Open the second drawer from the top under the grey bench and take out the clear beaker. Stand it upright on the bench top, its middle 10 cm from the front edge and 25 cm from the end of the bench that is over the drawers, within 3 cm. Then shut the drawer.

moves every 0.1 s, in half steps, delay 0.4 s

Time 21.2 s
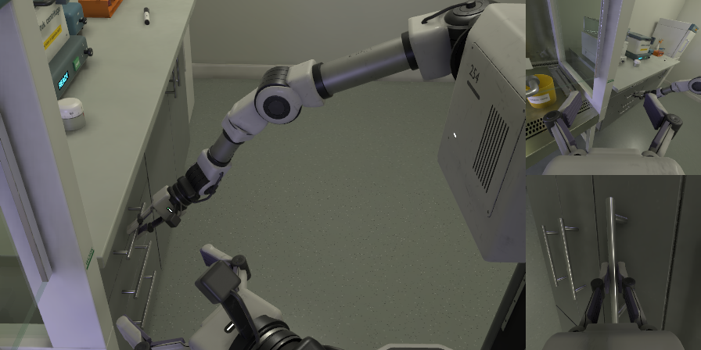C536 R426716489422557476441420501011e513621489 L477599340430515570568483571096e564542265

R628504498 L510494499
R618506497
R606506498
R606506498
R610506497 L502500502
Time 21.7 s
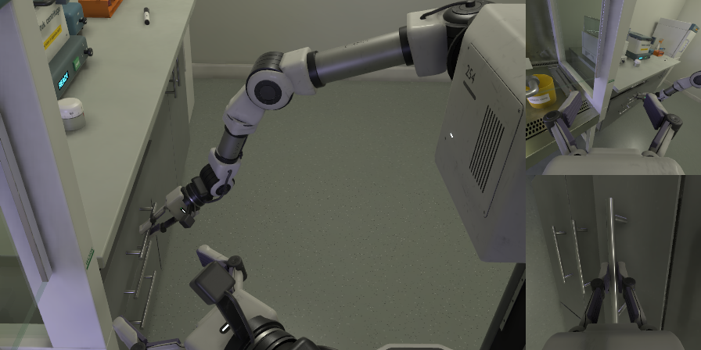C536 R437716488421557476442419501011e509612491 L476599340430515570568483571096e564542264

R612508497
R614508497
R614508497
R614508497
R612508497
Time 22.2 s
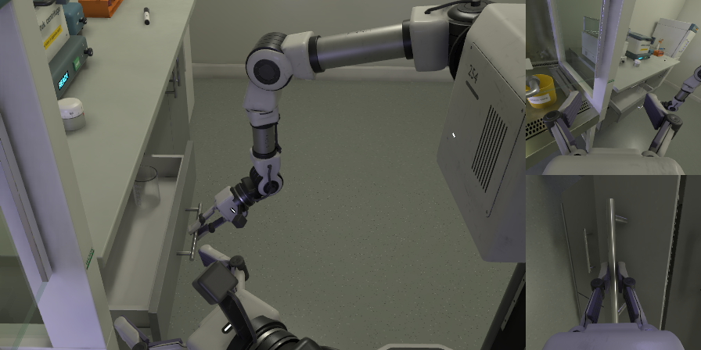C536 R466716488421557476441419501011e510606497 L476599340430515570568483571096e564542264

R612508497
R614508497
R606508498
R592508497
R564508498
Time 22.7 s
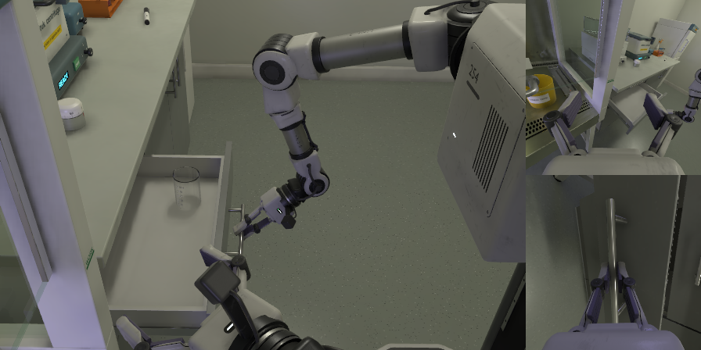C536 R494716488421556476442419501011e513610504 L477599340430515570568483571096e564542264

R532508499
R510508499
hold
hold
R504508500500500496519
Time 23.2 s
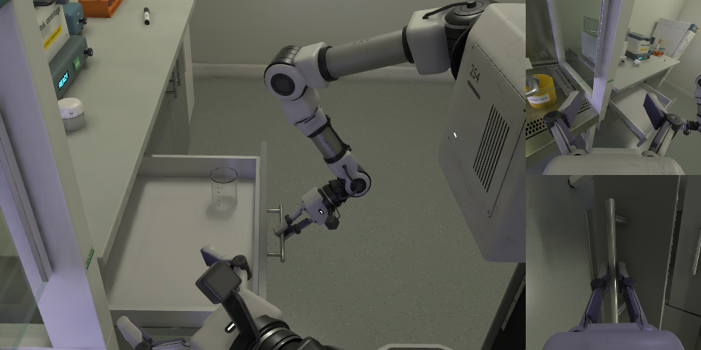C536 R517716487421556476442419501011e519619509 L477599340430515570568483571096e564541265

hold
hold
hold
R506494501
R526470516496502496500
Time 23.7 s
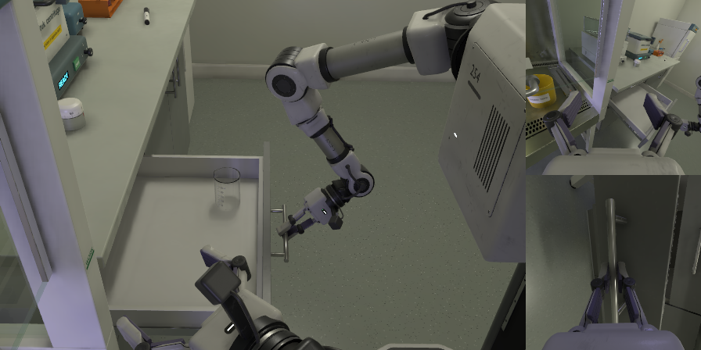C536 R518716487421557476441419501012e520619509 L477599340430515570568483571096e563541265

R541442530491504493500
R532428541483508488500
R510426545474512480500
R491430549470512477500 L502498500
R479436552468512477540
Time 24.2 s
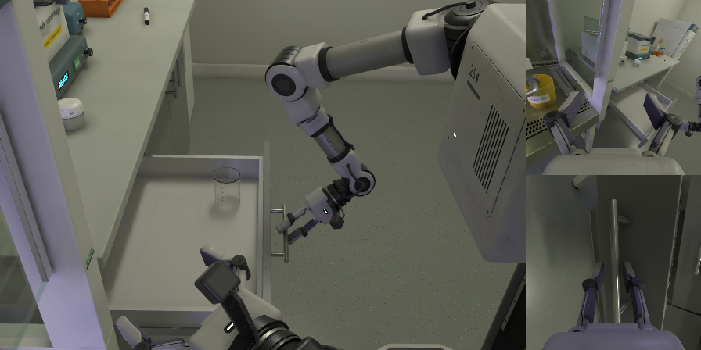C536 R521715488423558476439421502030e520618511 L477599340430515570568483571096e564541265

R471450553468514477540
R463464552470514477540
R457476550470514477540
R455484549470514477524
R451492549472512477500
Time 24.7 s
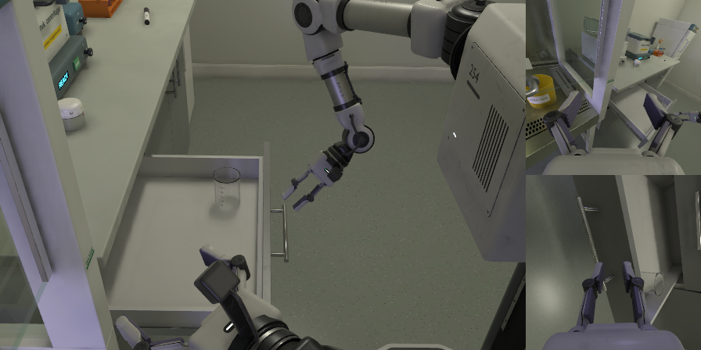C536 R522697500430565470428435524031e538591542 L477599340430515570568483571096e564541265

R447496551472514477500
R443498554472514477500
R439500554470516477500
R439500554470516477500
R441500552472514477500
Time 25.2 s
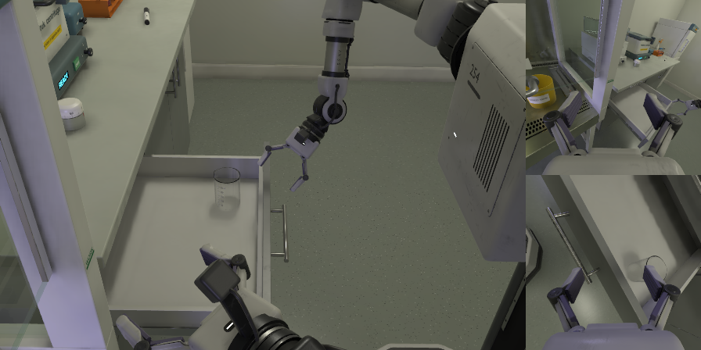C536 R511691513440569459422460548092e555578553 L477599340430515570568483571096e563541265

R445500550480510482500
R448500545487508489500
R468500527493504495500
R489498509
hold
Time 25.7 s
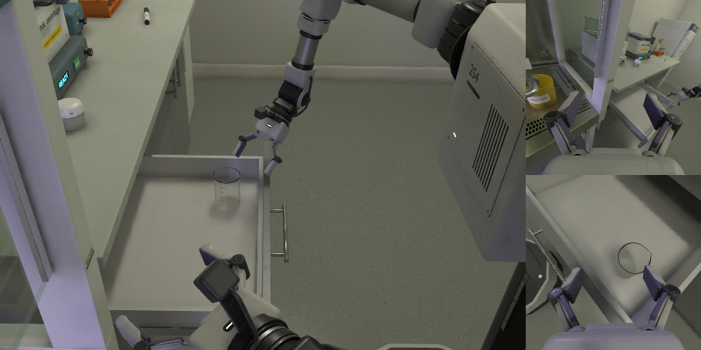C536 R495692527449569448423492564092e544579547 L477599340430515570568483571096e564541265

hold
hold
hold
hold
R504498498
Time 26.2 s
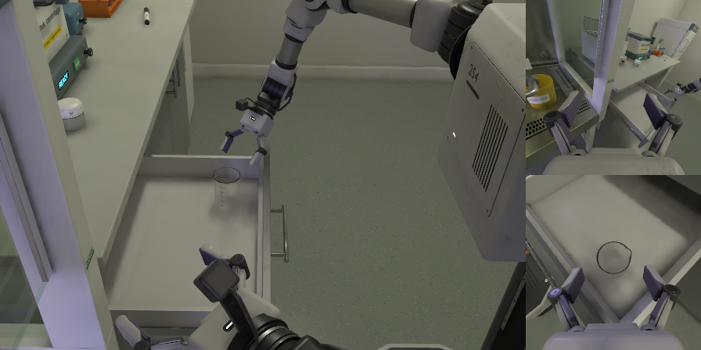C536 R488692533452568445425500566092e538583543 L477599340430515570568483571096e564542265

hold
hold
R502498500
hold
hold
R488524483
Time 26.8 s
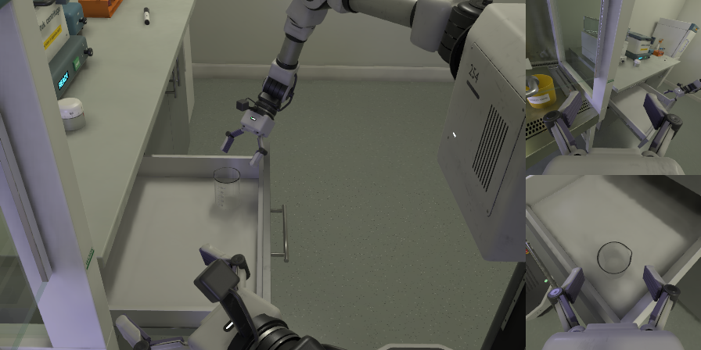C536 R488692533452568445425500566092e539582543 L477599340430515570568483571096e564541265

R474550464
R468564457500502500500
R470560463
R481550474
R490538483
R497520492
R500506496
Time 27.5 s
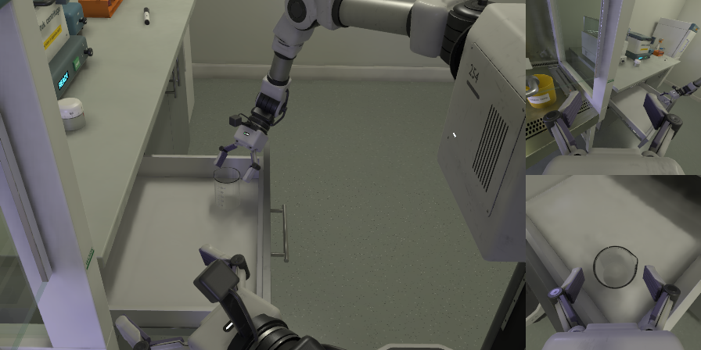C536 R483702527452568445425500566092e531590536 L476599340430515570568483571096e564541265

hold
R500498500500500500470
R500498500
hold
hold
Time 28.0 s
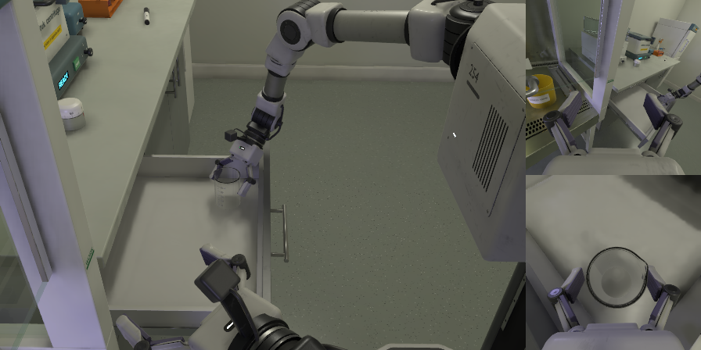C536 R480709524451568445426500567092e526599530 L477599340430515570568483571096e564542264

R502496500
R502476500
R502448500500500500490
R502420500
R502402500
